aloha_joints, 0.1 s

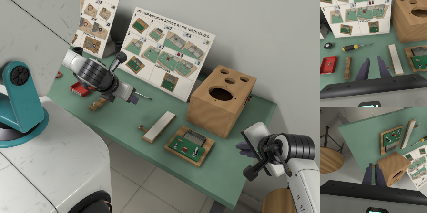R joints 72 72 -66 109 -92 58 -126, 545 -275 910, 52 39 -76, 16 83 53, 11. L joints 91 37 -88 129 -129 97 95, 489 133 911, 66 8 -75, 12 -99 0, 30. Torso joints 269. Base. Camera -27 -328 1469, 64 41 -65, 60 -79 9
[1.584, 0.650, -1.541, 2.251, -2.258, 1.689, 1.665, 0.23, 1.248, 1.263, -1.145, 1.905, -1.605, 1.011, -2.207, 0.08, 0.269, 0.000, 0.000, 0.000]

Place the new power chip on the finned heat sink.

[1.563, 0.498, -1.599, 2.224, -2.345, 1.726, 1.765, 0.27, 1.247, 1.262, -1.134, 1.905, -1.602, 1.020, -2.207, 0.00, 0.266, 0.000, 0.000, 0.000]
